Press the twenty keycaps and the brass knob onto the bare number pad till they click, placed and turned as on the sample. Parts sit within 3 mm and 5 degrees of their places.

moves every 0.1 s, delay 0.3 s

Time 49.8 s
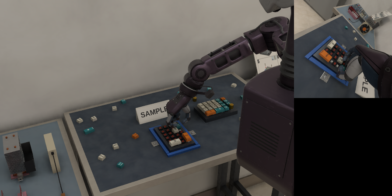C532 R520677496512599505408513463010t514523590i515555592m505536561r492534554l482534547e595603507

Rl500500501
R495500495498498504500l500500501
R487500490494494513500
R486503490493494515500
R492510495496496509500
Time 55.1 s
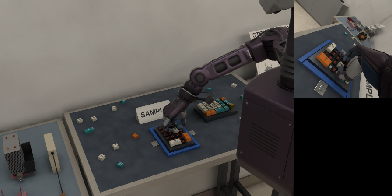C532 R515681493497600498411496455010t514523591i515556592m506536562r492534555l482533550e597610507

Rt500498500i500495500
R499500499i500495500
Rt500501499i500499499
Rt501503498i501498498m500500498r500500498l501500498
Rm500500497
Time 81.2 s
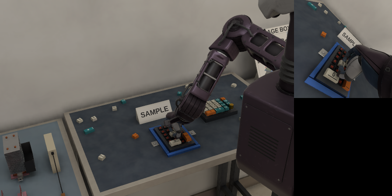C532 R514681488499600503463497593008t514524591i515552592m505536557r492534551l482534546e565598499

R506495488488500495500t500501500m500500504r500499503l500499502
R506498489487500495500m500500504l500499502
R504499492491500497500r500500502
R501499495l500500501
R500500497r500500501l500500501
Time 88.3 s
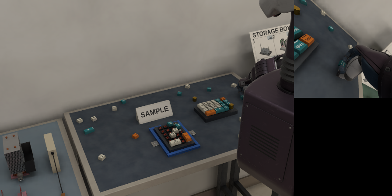C532 R588688552499600503477496597007t514525590i515551591m505536562r492534555l482533549e641610494

R493488495500496500500m500500498r500501498
R484485489500491500500m500501498
R470482481500482500500
R457480473500474500500
R447484466500468500500e490492508
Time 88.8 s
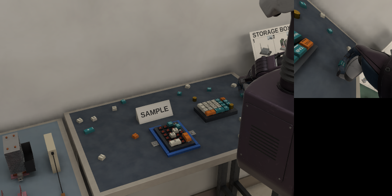C532 R587685552499600503475496597006t514525590i515551591m505536558r492534551l482533546e642609493

R442489463500465500500
R439494462500463500500
R439498462499463500500
R439500461499463500500
R439500461500462500500
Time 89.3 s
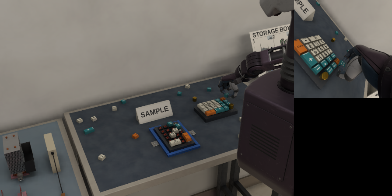C532 R566677538498600503435496576007t514525590i515551591m505537557r492534551l482533546e639606495

R439500461500463500500e453499516
R439500461500463501500
R440501462499464501500
R442500464500465501500
R451501468500470500500
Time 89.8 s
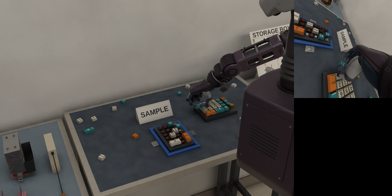C532 R536676519497600501402497522007t514525590i515551591m505537557r492534551l482533546e618604504

R463502475500477500500
R479505485500486501500
R490507492500493501500
R497505497
hold
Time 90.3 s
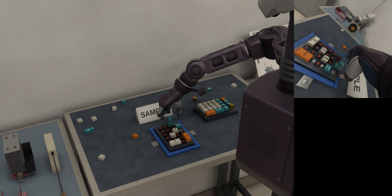C532 R510677503497600499405497468007t514525590i515551591m505537557r492534551l482533546e594610507

R500500499
hold
hold
hold
hold
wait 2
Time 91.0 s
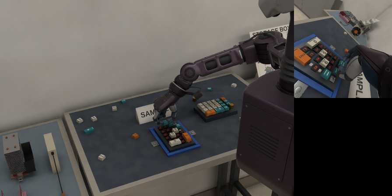C532 R507679501497600499407496462007t514525590i515551591m505537557r492534551l482533546e591613506

R501500499500501500500
R502501499500503500500
R502502499
hold
R500501499
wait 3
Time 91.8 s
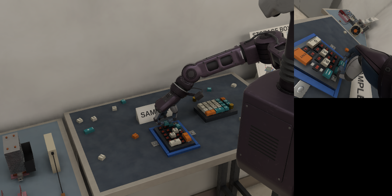C532 R508680501496600499406496465007t514525590i515551591m505537557r492534551l482533546e592613506

Rt500501500i500498500
R499500498t499500500i500499500
Rt500498500i500502500
R500499499t500497500i500503499
R500494499
R501490499501500499500t501500500i499503500m500500502r500500501l500500501
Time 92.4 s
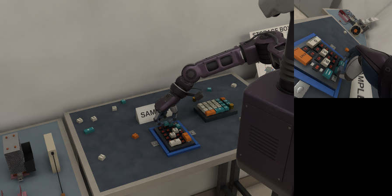C532 R508680501496600499406496465007t514525591i515551592m505537556r492534551l482533546e592613506

R505491502503500493500t500501500m500499504r500499502e494484501
R510496505505500487500m500499504r500499504l500499502e490479500
R509498505505500487500m500500503l500499502
R506499504504500491500m500500502
R503500501l500500501
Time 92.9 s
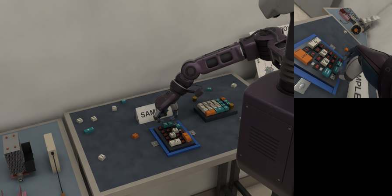C532 R510678502502600501406503465010t514523591i514555591m505537559r492534552l482533547e591610507

Rl500500501
hold
Rr500500501l500500501
hold
hold
R500505499
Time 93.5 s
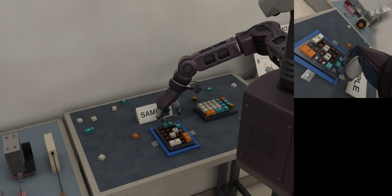C532 R512677504513599506407514465010t514523591i514555592m505536562r492533555l482532550e588606506

R500510499499500499500
R500514499
R500514499
R501512499
R502509499i499503503
R502498499i499504505
R503489499
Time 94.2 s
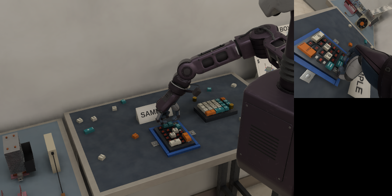C532 R512681504513599504407514465009t514523591i515553589m505536562r492533556l482532550e587608506

R501489499i499504505
Ri499501501
Ri500499499
hold
hold
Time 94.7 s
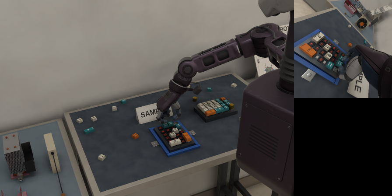C532 R512679504514599504407514465011t514523591i514557593m505536562r492533556l482532550e588607506

R503491498500499501500t500494501i500506499
R507484497500496501500
R520483494500488502500t500495500
R535488490499478502500
R551493486497469503500e543505500
R560497483496463503500e547505497
